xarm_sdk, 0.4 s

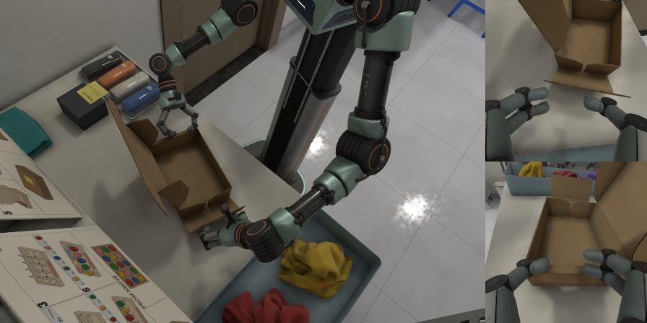R 410 -5 85, 8 86 -51, 99 1 16, 44, tips 0 -31 130, 12 30 131, -12 30 130. L 468 352 150, 15 -56 -81, -98 -17 -7, 46, tips 0 32 130, 12 -31 130, -12 -31 131. Base. Camera 673 627 1080, -34 -39 -86, -87 48 12
right.set_servo_cartesian([410.1, -5.3, 84.9, 162.2, -57.7, 105.5])
right.set_gripper_position(298)
right.move_thumb(0.0, -31.1, 130.0)
right.move_index(11.5, 30.1, 130.5)
right.move_middle(-11.5, 30.3, 130.4)
left.set_servo_cartesian([467.9, 352.0, 149.6, -175.3, -35.3, -83.1])
left.set_gripper_position(311)
left.move_thumb(0.0, 32.4, 129.5)
left.move_index(11.5, -30.9, 130.3)
left.move_middle(-11.5, -30.6, 130.9)
base.move(0.0, 0.0, 0.0)

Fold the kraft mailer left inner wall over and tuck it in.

right.set_servo_cartesian([408.3, -6.2, 74.2, 162.0, -57.5, 105.6])
right.set_gripper_position(288)
right.move_thumb(0.0, -31.1, 131.9)
right.move_index(11.5, 30.2, 130.5)
right.move_middle(-11.5, 28.2, 130.7)
left.set_servo_cartesian([480.3, 364.1, 148.1, -186.9, -39.6, -62.1])
left.set_gripper_position(310)
left.move_thumb(0.0, 32.3, 129.6)
left.move_index(11.5, -30.8, 131.1)
left.move_middle(-11.5, -30.7, 130.8)
base.move(0.0, 0.1, 0.0)
